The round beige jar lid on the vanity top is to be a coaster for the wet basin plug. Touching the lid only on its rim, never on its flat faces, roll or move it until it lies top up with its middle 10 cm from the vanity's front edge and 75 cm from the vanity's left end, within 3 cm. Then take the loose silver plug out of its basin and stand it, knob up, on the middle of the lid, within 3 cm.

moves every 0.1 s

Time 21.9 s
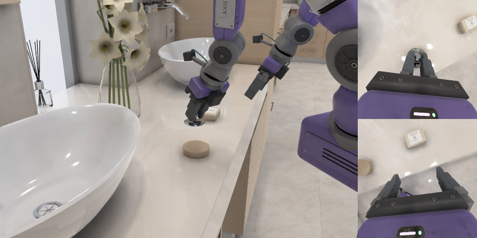C523 R560587512458587524548500588094e619473474 L511591465472587541583501555020e531468413

L504536503501505500500
L502531502
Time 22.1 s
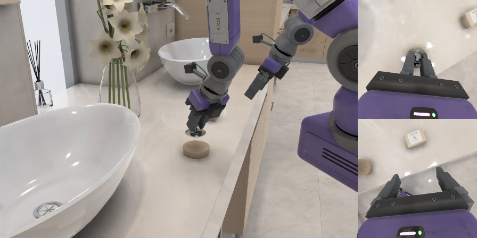C523 R560587512458587524548500588094e619473474 L511598466473586543585500553020e525475417

L502526502
L502521501
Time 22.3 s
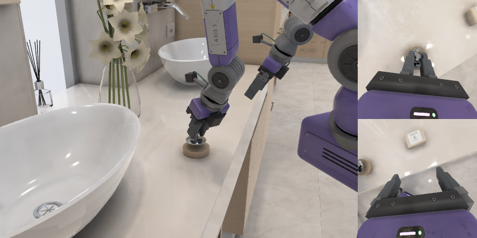C523 R560587512458587524548500588094e619473474 L512604466473586543585500553020e521480420

L501515500
L500510499
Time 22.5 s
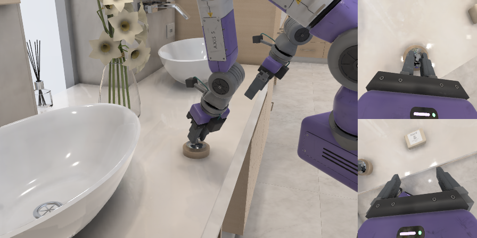C523 R560587512458587524548500588094e619473474 L512607466473586543585500553020e520484421

L500505500
L500502500
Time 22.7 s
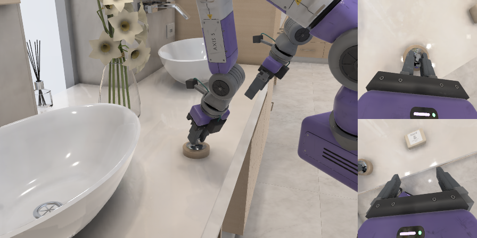C523 R560587512457587524548500588094e619473474 L512607466473586543585500553020e519485422

hold
hold
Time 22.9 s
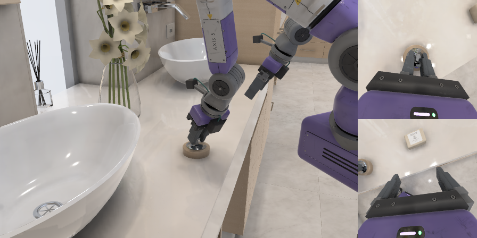C523 R560587512457587524548500588094e619473474 L512607466473586543585500553020e519485422

L500502500499500499526
hold
